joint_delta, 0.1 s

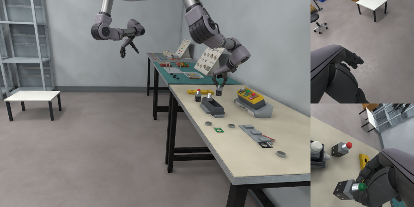R joints -9 34 90 76 -73 -117, 358 -365 913, 36 6 -93, -17 98 0, 14, tips 15 32 124, 22 61 125, 5 61 126, -12 42 57, -28 39 52. L joints -27 -4 126 -29 -96 123, 251 345 1023, 39 -8 -92, 49 -82 28, 96, tips 15 12 123, 26 -105 124, 5 -106 125, -16 -106 122, -40 -102 103. Torso joints 679. Base. Camera -789 -935 1211, 68 65 -34, 70 -71 4

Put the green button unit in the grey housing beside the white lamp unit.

R456575570568460485486t501514496i499493498m500492497r500500500l500500500 L500500500499500500500 B500500500
